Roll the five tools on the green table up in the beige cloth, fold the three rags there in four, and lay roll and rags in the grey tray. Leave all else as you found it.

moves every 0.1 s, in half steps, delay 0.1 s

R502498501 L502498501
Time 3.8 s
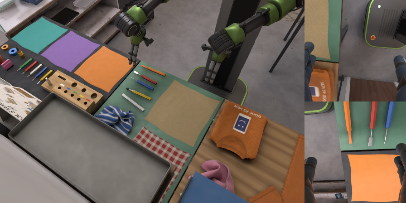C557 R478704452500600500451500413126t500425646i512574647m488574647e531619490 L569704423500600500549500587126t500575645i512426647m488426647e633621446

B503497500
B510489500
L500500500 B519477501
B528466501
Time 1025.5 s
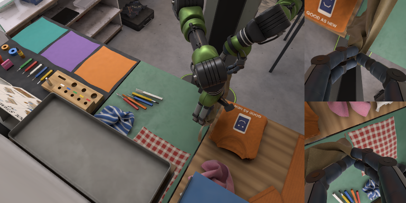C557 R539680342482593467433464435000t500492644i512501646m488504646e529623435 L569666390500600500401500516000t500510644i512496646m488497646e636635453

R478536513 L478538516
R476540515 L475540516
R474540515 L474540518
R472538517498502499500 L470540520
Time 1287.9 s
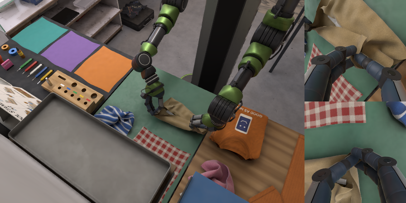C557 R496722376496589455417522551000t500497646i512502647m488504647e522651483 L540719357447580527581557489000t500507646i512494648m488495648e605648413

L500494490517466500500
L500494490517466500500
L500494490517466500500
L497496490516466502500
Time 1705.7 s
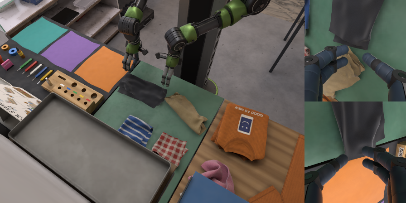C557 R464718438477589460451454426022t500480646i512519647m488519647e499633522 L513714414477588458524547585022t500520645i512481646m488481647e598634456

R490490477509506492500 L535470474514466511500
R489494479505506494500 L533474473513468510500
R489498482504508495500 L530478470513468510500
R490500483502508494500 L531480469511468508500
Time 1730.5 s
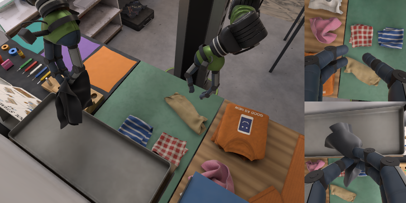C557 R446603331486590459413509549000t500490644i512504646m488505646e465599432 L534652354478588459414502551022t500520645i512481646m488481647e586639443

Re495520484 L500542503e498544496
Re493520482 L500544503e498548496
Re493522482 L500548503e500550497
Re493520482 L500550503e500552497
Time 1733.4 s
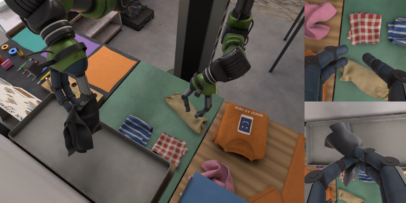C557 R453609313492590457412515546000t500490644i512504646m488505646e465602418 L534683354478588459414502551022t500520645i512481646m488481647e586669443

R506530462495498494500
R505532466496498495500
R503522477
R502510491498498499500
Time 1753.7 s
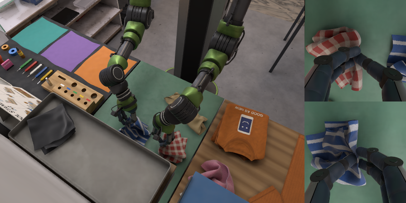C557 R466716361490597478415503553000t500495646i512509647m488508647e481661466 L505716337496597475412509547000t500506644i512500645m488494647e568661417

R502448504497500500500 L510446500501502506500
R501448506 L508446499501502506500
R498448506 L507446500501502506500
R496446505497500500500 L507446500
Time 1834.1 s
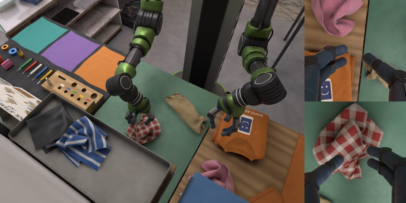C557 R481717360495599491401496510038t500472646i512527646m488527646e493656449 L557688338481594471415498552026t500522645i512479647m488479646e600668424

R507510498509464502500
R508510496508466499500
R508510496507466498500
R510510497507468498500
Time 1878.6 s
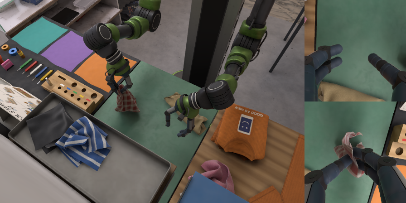C557 R461681380488597479404494528000t500488645i512502647m488504647e490662465 L518698343462588471420485558042t500530645i512471647m488471646e594667424

R513426490489512502500 L519498494500504507500
R514426488489512502500 L519498494500504507500
R515426484489510502500 L519498494500504507500
R516426482488510503500 L518496496501504508500
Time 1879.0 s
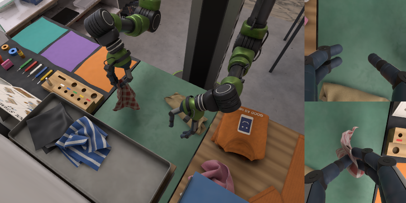C557 R463668378485595474407495536000t500488644i512502647m488504647e489661462 L521698342458586472422481560042t500530645i512471647m488471646e595667424

R516426479488512503500 L518496496501504508500
R518424476488512503500 L516496495501504508500
R519426474489512502500 L516498495500504507500
R519424472489512502500 L514498495501504508500
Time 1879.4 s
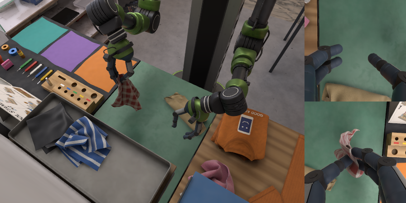C557 R466656374481593468409496542000t500488644i512502647m488504646e489659457 L524697341453584473425477562042t500530645i512471647m488471646e596667424

R519424469487512500500 L514498495501504508500
R516426469486510502500 L514498495
R513450480 L510498497499502504500
R507472490
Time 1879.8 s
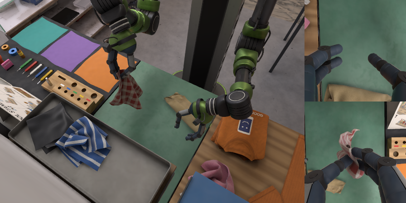C557 R469643368478590463412499548000t500488644i512502647m488504646e488656450 L526697340449582475427474563042t500530645i512471647m488471646e597667423

R503492500
R500496503500502500500
R500500503
hold
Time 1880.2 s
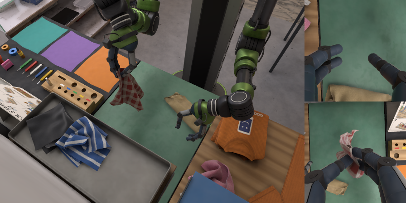C557 R469641367478590462413499549000t500488644i512502647m488504646e488655450 L526697340448582475427473563042t500530645i512471647m488471646e597667424

hold
hold
hold
hold
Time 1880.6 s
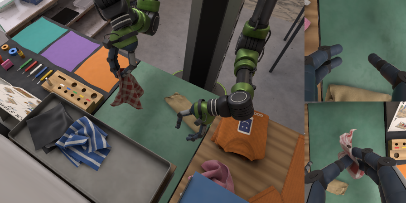C557 R469641367478590462413499549000t500488644i512502647m488504646e488655450 L526697340448582475427473563042t500530645i512471647m488471646e597667423

hold
hold
hold
hold
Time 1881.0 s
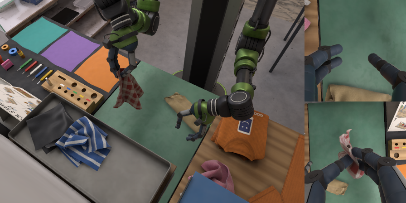C557 R469641367478590462413499549000t500488644i512502647m488504646e488655450 L526697340448582475427473563042t500530645i512471647m488471646e597667423

hold
hold
hold
hold
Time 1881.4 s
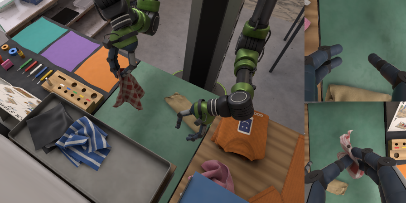C557 R469641367478590462413499549000t500488644i512502647m488504646e488655450 L526697340448582475427473563042t500530645i512471647m488471646e597667423

R523504490
R545508477501498498500
R563516467502498497500
R564518466504498495500 L502498501
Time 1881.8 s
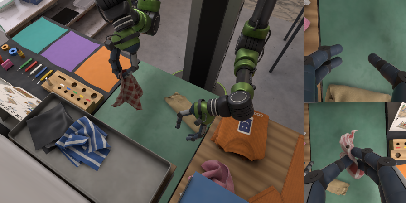C557 R474642365478590463413499549000t500488644i512502647m488504646e491655449 L526697340448582475427473563042t500530645i512471647m488471646e597667423

R559524469
R553526473502500494500
R548530476
R544532478502498494500
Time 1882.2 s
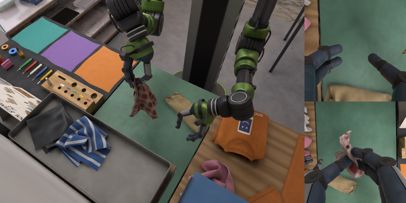C557 R483646359480591464413500549000t500488644i512502647m488504646e494655448 L526697340448582475427473563042t500530645i512471647m488471646e597667423

R539534482
R535536484504498495500
R530542487504498495500
R526546492503498492500
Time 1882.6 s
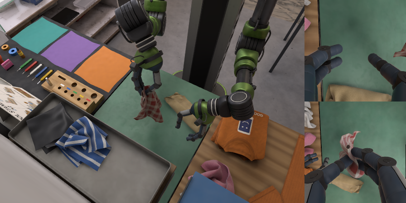C557 R491653355484593466412502548000t500488644i512502647m488504646e498656448 L526697340448582475427473563042t500530645i512471647m488471646e597667423

R525552497503498492500
R524556501502498491500
R520558503502498491500
R515558506503498490500
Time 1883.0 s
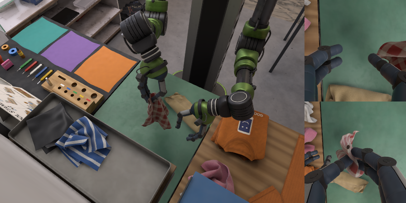C557 R495662354488594468412505547000t500488644i512502647m488504646e499658452 L526697340448582475427473563042t500530645i512471647m488471646e597667423

R504556511504498491500
R494554515502498491500
R479552521502498491500
R468550526500498490500
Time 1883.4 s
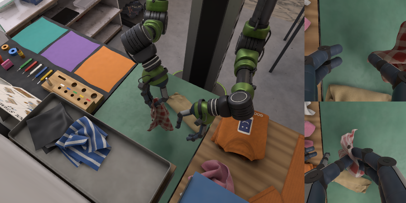C557 R496672356494595470412509546000t500488644i512502647m488504646e499661457 L526697340448582475427473563042t500530645i512471647m488471646e597667423

R460550530502498491500
R457550533502498491500
R455548533502498491500
R455544533502498491500
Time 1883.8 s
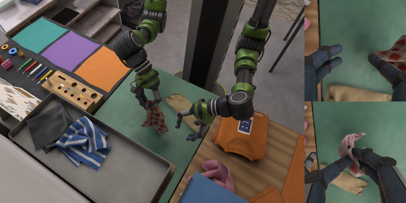C557 R489681360499596470412513545000t500488644i512502647m488504646e497663462 L526697340448582475427473563042t500530645i512471647m488471646e597667423

R459544531502498491500
R465538529500498493500
R478526519
R489512512
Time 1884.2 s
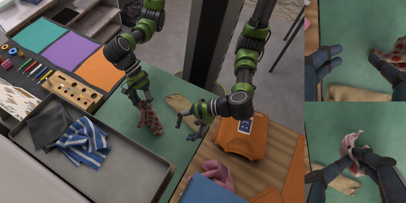C557 R483688365504596471412517544000t500488644i512502647m488504646e495664466 L526697340448582475427473563042t500530645i512471647m488471646e597667423

hold
hold
hold
hold
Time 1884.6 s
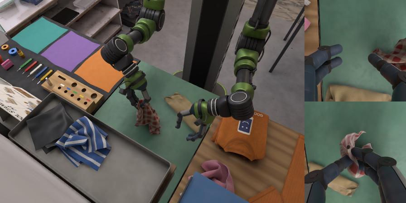C557 R482690366505596471412518544000t500488644i512502647m488504646e495664467 L526697340448582475427473563042t500530645i512471647m488471646e597667423

R488512509500500497500
R477524517499500494500
R468536526499500492500
R465536529500498490500
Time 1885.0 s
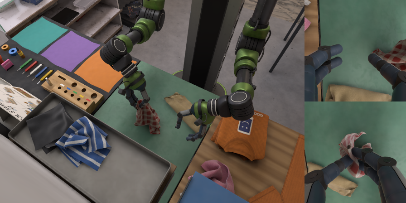C557 R479692368507595471412520544000t500488644i512502647m488504646e494664468 L526697340448582475427473563042t500530645i512471647m488471646e597667423

R465536529500498490500
R464536528499498492500
R467536527500498493500
R465536529500498493500
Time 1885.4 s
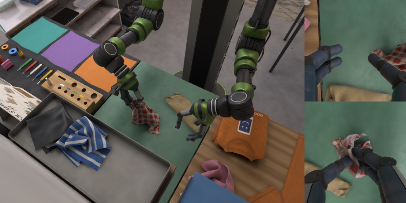C557 R474698372512595471413524543000t500488644i512502647m488504646e493665470 L526697340448582475427473563042t500530645i512471647m488471646e597667423

R465536529500498493500
R463536529499500492500
R461538531500500490500
R461538531498500489500
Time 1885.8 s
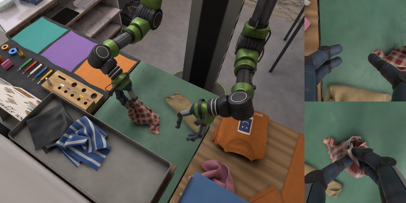C557 R467705377517594471414529542000t500488644i512502647m488504646e491665472 L526697340448582475427473563042t500530645i512471647m488471646e597667423

R460540533498500489500
R459540531498502489500
R457540533500502487500
R457538533500502487500
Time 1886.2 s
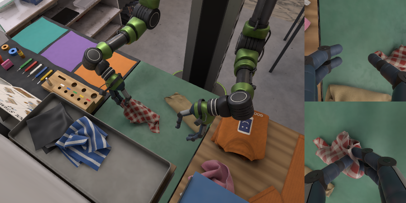C557 R460712382524592470417536542000t500488644i512502647m488504646e487664473 L526697340448582475427473563042t500530645i512471647m488471646e597667423

R457538533500500487500
R460536533500500487500
R464532531500502490500
R464528528500502490500
